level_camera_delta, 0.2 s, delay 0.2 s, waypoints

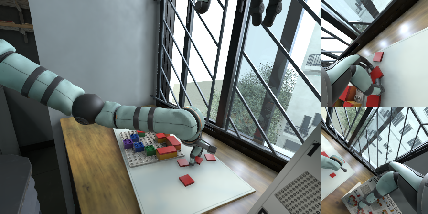R 83 -47 210, 0 100 0, 88 0 48, 81, tips 13 -10 103, 18 89 104, 3 90 105. L 140 350 463, 0 100 1, -55 1 -84, 16, tips 14 -19 90, 14 -59 91, 5 -37 57. Camera 356, 2 33 94, 100 -5 0

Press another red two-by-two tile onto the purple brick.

R501500500500500500500t500500500 L500493499500499500486t501497499i501504500m500500497
